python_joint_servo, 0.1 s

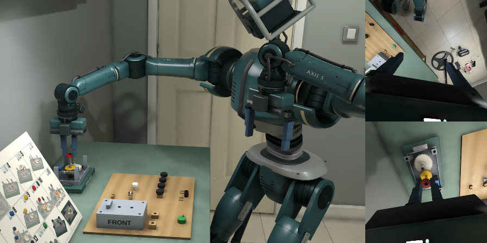R joints 92 48 -106 63 97 -78 -36, 560 -398 113, 0 -1 -100, -77 64 0, 21. L joints 109 67 -79 130 115 -106 68, 308 249 314, 0 0 -100, 0 100 0, 110. Torso joints 365. Base. Camera 1094 943 671, -58 -76 -30, -80 59 3
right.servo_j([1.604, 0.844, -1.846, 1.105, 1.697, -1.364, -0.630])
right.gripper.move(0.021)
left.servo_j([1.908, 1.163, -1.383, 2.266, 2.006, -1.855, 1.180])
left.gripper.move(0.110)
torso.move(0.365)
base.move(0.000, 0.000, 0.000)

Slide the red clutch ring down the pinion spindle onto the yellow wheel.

right.servo_j([1.591, 0.841, -1.845, 1.099, 1.695, -1.353, -0.632])
right.gripper.move(0.000)
